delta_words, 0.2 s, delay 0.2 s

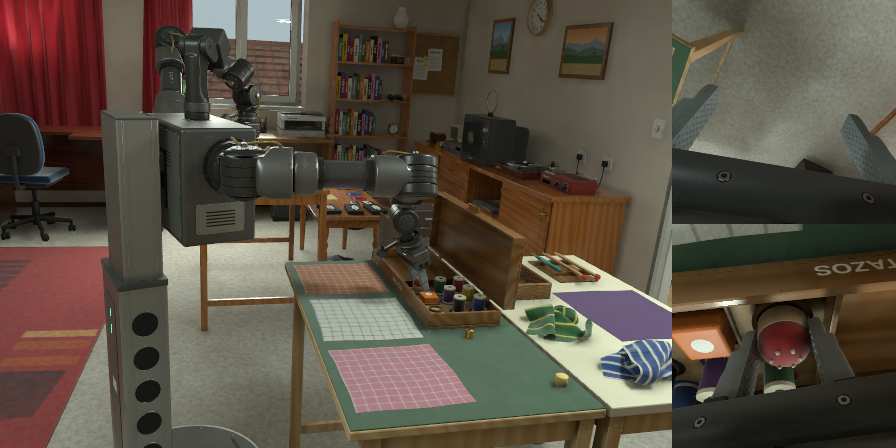R 269 591 1536, 32 94 12, -35 0 94, 43. L -291 325 1962, 0 100 0, -51 0 86, 110. Base. Camera 642, 1 27 96, 100 -5 0

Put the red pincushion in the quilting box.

R left 1 down 5 close 5 L right 0 B500500500
